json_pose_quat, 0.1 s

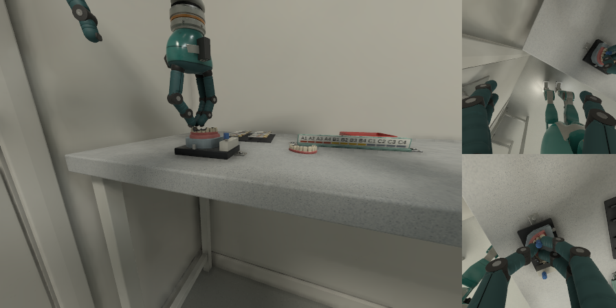R 519 29 70, 7 -1 -100, 72 -70 6, 1, tips 0 -10 145, 12 11 147, -12 6 146. L 452 230 192, 0 0 -100, 0 -100 0, 126, tips 0 75 145, 12 -74 147, -12 -74 147. Base. Camera 186 -10 77, 96 -10 -24, -11 -99 0
{"right": {"position": [0.519, 0.029, 0.070], "rotation": [0.018, 0.920, 0.389, 0.031], "gripper": 0.001, "thumb": [0.000, -0.010, 0.145], "index": [0.012, 0.011, 0.147], "middle": [-0.012, 0.006, 0.146]}, "left": {"position": [0.452, 0.230, 0.192], "rotation": [0.001, -1.000, 0.001, 0.000], "gripper": 0.126, "thumb": [0.000, 0.075, 0.145], "index": [0.012, -0.074, 0.147], "middle": [-0.012, -0.074, 0.147]}, "base": [0.000, 0.000, 0.000]}

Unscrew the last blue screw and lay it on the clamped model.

{"right": {"position": [0.521, 0.029, 0.071], "rotation": [0.008, 0.796, 0.604, 0.040], "gripper": 0.000, "thumb": [0.000, -0.007, 0.144], "index": [0.012, 0.005, 0.145], "middle": [-0.012, 0.005, 0.145]}, "left": {"position": [0.452, 0.231, 0.192]}}
